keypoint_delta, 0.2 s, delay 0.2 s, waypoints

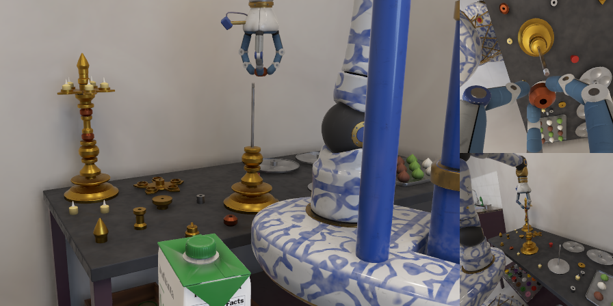R 77 84 1219, 2 100 6, 16 -6 99, 27, tips 0 -18 144, 22 9 145, -21 8 145. Base. Camera 443, 0 24 97, 100 0 0

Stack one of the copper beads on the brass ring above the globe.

R493500504500499514496501486t500501500i491498497m509498497 B500500500
